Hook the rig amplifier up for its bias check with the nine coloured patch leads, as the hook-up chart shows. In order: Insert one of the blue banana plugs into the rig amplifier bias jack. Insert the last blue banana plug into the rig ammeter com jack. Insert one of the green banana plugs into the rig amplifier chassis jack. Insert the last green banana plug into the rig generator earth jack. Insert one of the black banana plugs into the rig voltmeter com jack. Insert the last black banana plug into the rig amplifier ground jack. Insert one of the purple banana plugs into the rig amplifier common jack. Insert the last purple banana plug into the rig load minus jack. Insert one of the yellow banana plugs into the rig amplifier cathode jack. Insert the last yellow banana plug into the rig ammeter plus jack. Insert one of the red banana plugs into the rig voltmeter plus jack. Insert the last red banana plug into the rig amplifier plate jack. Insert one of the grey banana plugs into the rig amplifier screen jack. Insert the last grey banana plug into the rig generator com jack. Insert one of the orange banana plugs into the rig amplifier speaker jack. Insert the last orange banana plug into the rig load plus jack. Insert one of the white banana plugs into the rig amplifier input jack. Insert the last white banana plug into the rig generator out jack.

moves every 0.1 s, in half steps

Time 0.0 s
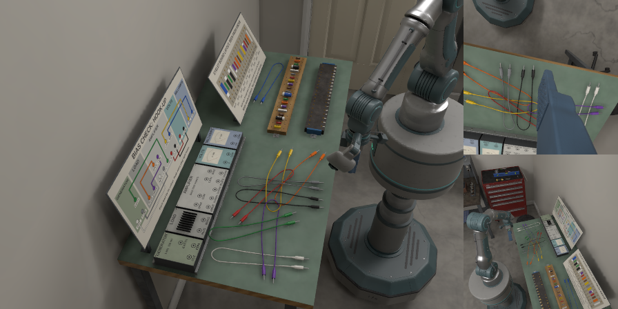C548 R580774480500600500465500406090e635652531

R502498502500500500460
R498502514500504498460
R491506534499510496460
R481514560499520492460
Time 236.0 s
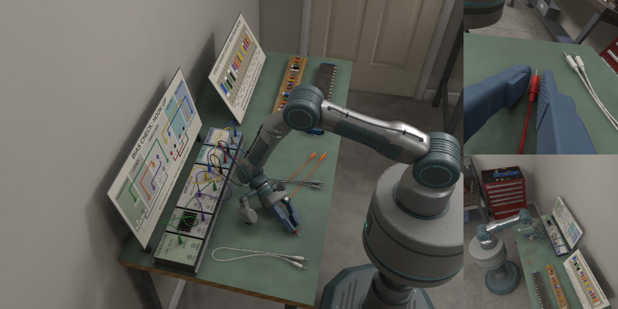C548 R537830462556540427425485435014e542720495

R502504500500500500486
hold
hold
hold
hold
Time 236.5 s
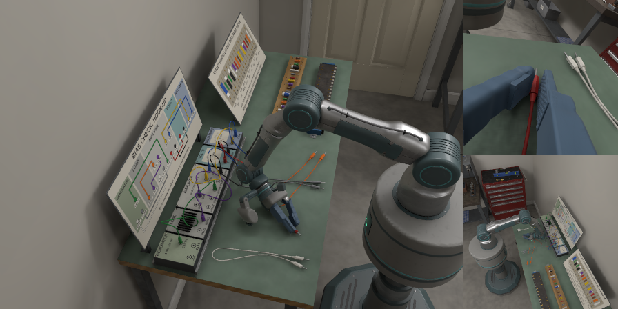C548 R537831462556539427425485435010e542720496

hold
R498486498505498503500
R496466499511496504500
R496448499520492509500
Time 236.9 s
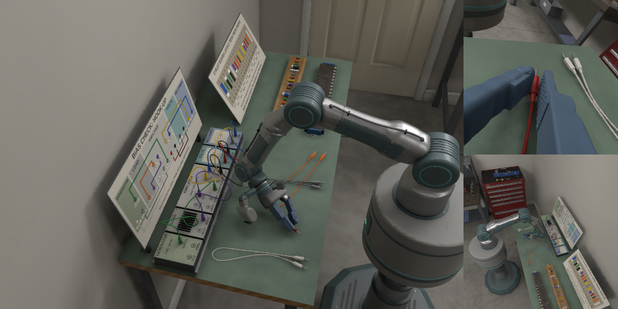C548 R536827462556544430427487433010e543716494

R496442499526486512500
R494440501529484516500
R492442501531484517500
R487444508531486519500
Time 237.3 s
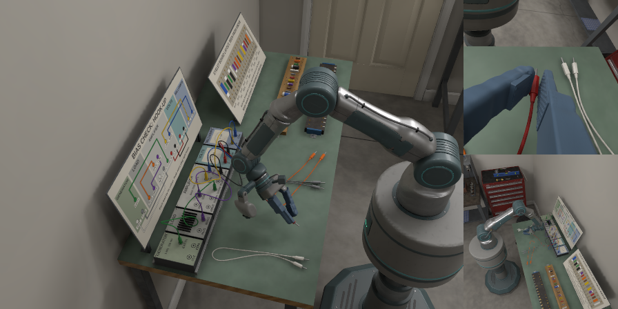C548 R535815462556563447435494424010e549698486

R480448513530488522500
R473454520530490524500
R471462523530492524500
R466468528530494526500
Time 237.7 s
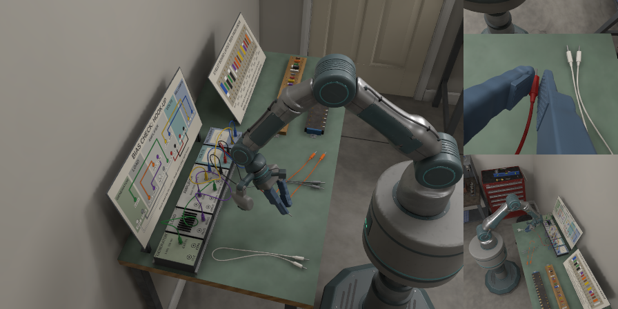C548 R529807466548581465441500419010e558683478

R464474532528496526500
R459476535528496526500
R457478537528496526500
R455480537529498528500
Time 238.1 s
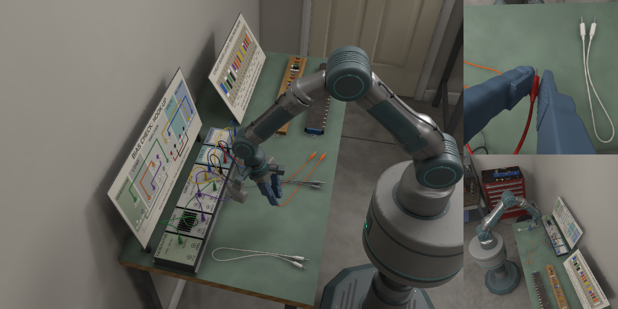C548 R520803473532593483442505418010e565675475

R453480540529498530500
R452480542527500530500
R448478544527500530500
R446480547525500531500
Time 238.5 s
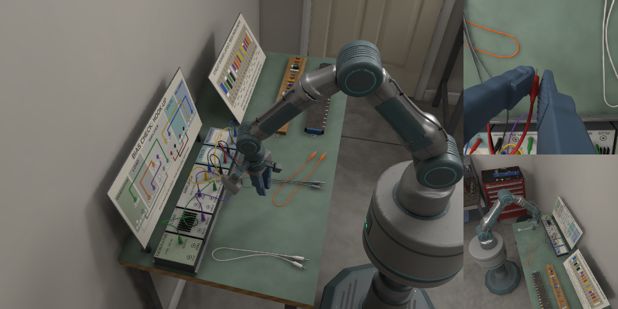C548 R509799481512599501441508420010e570670472

R447480549523500533500
R443478551522502535500
R441478554520502535500
R438478558518502536500
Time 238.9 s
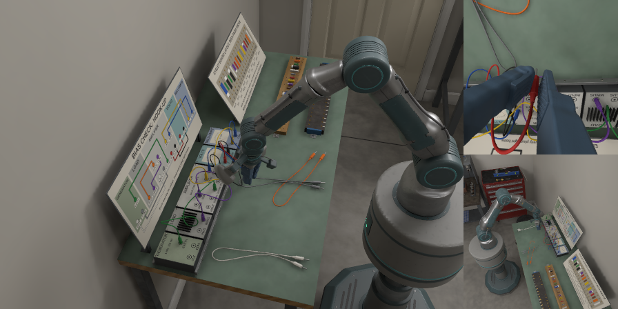C548 R499796490492599514439506421010e573667472

R434484561514502536500
R431498565512500537500
R431520563509500535500
R448548544504498526500
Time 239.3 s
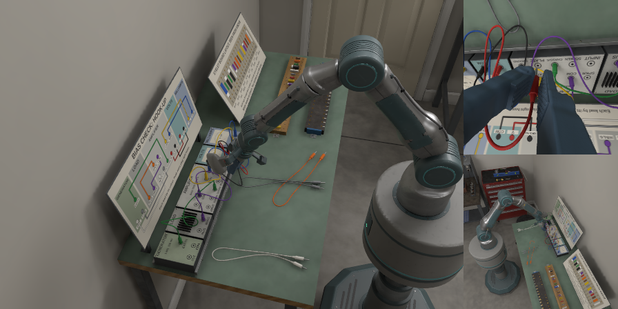C548 R483797504467592522438496422010e572669476

R469570521500498514500
R487572508501498504500
R493564507500500498500
R486548512
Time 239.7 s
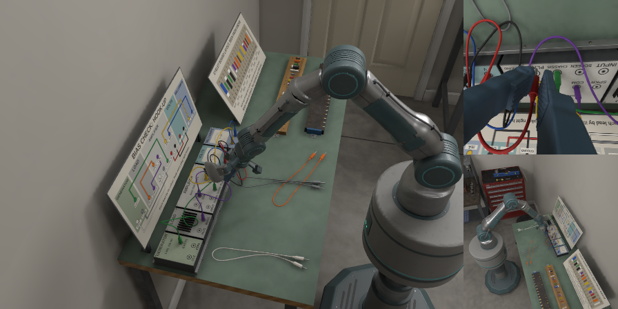C548 R480810506464591521439494421010e563677479

R472536518
R465516520500500502500
R466500517501500506500
R479492511
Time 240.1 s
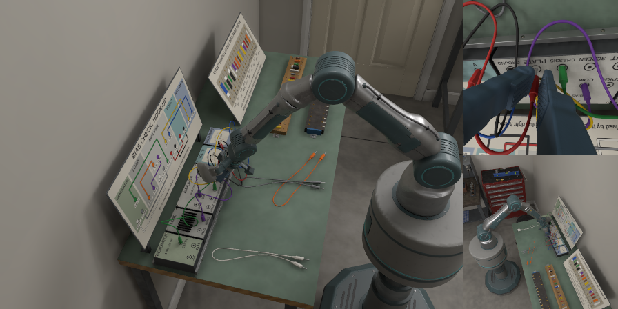C548 R472814510463591521439493421010e558683482

hold
hold
R502498500
hold
R496498503
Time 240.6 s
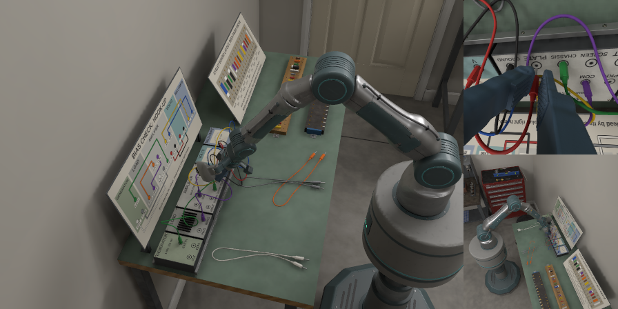C548 R472814510463590521439493421010e558684482

R487500506502500502500
R483500507
R490498503502500502500
R506494497
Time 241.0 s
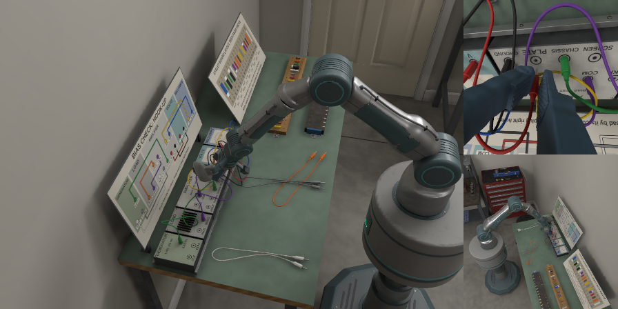C548 R469815511462590522439494421010e557686482

R519494493
R521496493500500498500
R514498496
R506498499
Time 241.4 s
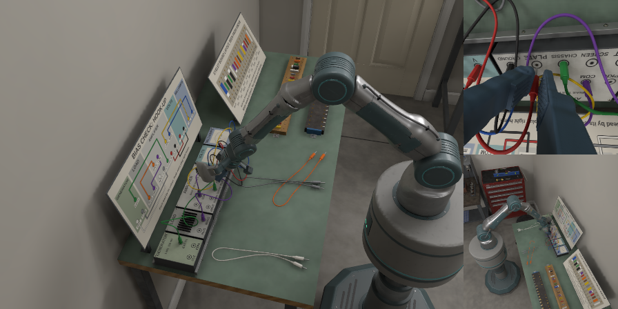C548 R472814510463590522439494421010e558684482

hold
hold
R504500499
R504502499
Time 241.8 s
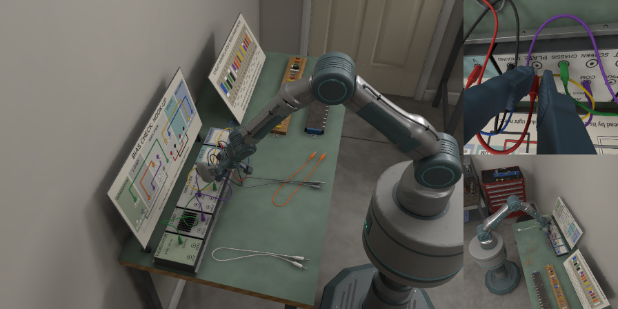C548 R472814510463590522439494421010e558684482

R502506500
R502510500
R502514500
R502516500
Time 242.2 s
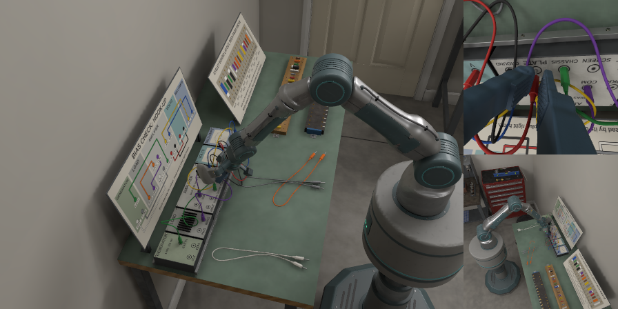C548 R472817510463590522439494421010e557685482

R502516500
R502522500
R502526500
R502526500500500500500
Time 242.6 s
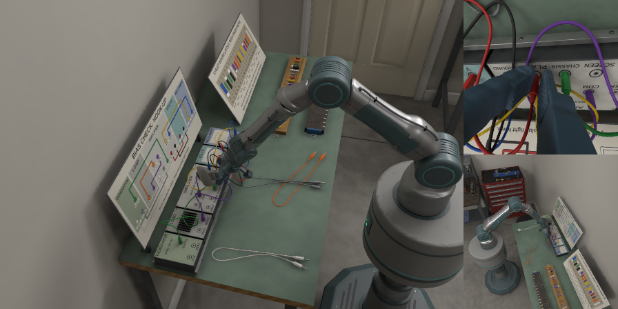C548 R472819510462590523439494421009e555687482

hold
hold
R504506499
R504498497
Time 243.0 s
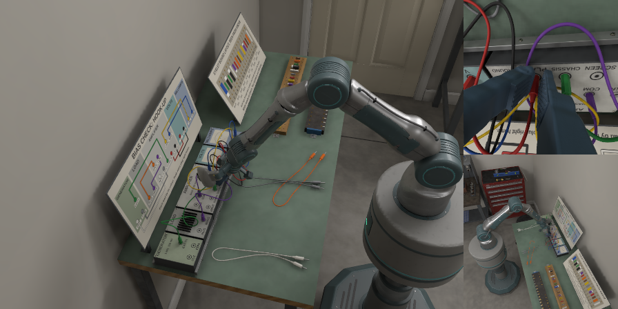C548 R472820510462590523439494421010e555688482

R504496497
hold
hold
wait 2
R504494499500500500510
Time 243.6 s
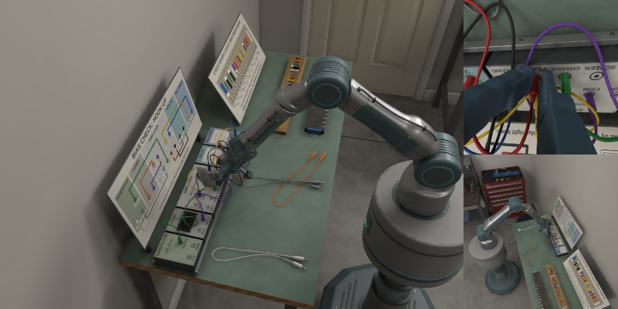C548 R472820510463590522439494421010e555688482

R504494499500500500506
hold
R504496499
R506490497
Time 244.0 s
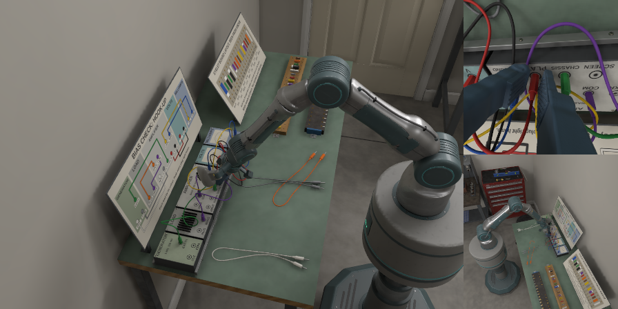C548 R472819510463590522439494421016e555687482

R509470495
R517442489
R526418482502498500500
R533408479507494493508
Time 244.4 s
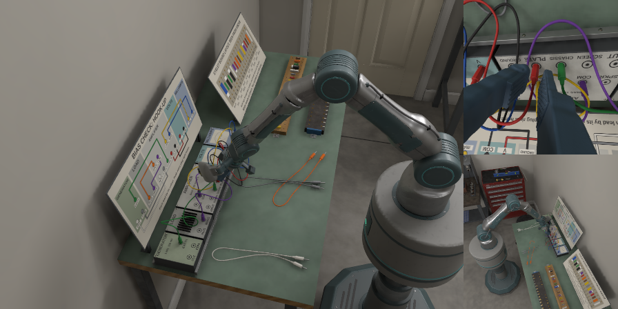C548 R474810508463590523439495421016e561680480

R541408476511486482500
R552426480514482474500
R565450486513482468500
R576476496511486466500
